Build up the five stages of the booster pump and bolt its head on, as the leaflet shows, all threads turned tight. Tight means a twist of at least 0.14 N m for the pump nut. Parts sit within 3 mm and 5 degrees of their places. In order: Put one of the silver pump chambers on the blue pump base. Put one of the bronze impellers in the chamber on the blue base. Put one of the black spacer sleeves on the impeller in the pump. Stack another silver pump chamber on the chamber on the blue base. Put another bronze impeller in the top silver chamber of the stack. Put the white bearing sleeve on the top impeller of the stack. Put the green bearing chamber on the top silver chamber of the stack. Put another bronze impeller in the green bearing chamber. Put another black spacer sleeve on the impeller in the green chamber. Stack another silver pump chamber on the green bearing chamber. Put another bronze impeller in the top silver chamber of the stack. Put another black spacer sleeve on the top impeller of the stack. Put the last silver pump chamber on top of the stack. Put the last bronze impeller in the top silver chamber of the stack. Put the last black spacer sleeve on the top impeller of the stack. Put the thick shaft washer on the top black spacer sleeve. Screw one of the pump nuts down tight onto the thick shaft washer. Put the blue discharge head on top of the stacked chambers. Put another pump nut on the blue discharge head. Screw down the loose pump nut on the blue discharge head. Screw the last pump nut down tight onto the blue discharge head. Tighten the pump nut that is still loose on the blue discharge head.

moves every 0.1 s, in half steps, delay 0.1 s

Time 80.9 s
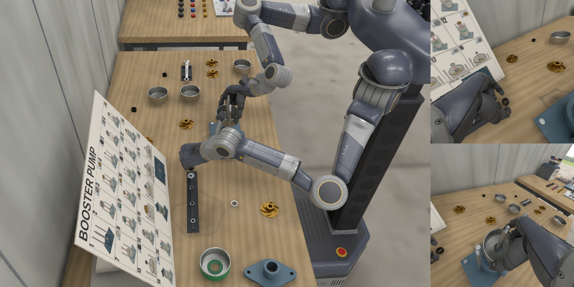C545 R518708497468592479445500583053t515501625i515593626m507544563r490543556l478542551e533643556 L489727461505592539599500489019t515477624i516430625m506457574r490460566l479461560e582693401

R504558502e501532494 Le497500501
R504538502t503524499i500476499m500501500e501522494
R504526502e500516500
R501518503e501512498
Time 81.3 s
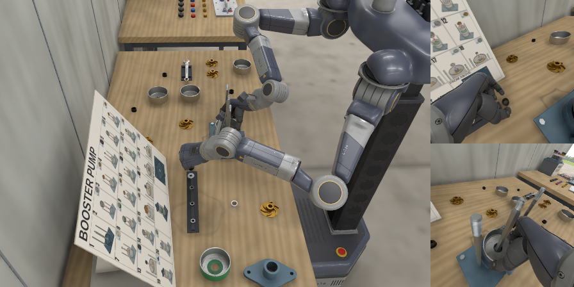C545 R518722497468592479445500583053t515501625i515593626m507545563r490543556l478542551e533650554 L489727461505592539599500489019t515477624i516430625m506457574r490460566l479461560e581694401

R501508503e500504500
Rt500523500i502477500
hold
hold
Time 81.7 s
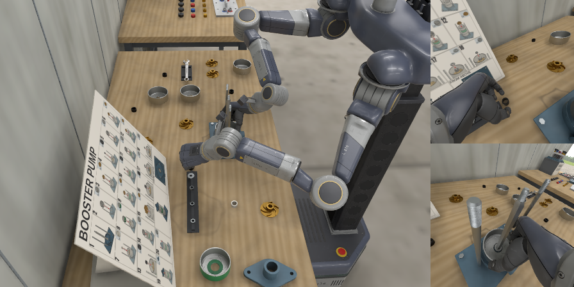C545 R518724497467592479445499583054t517500624i514593625m507545563r490543556l478542551e533652554 L489728461505592539599500489019t515477624i516430625m506457574r490460566l479461560e581694401

Rt500512501i501488501
Rt500501500i499500500
Rt500499500i499502500
R502494501t500498500i499503500
R502468501t500497500i500503500
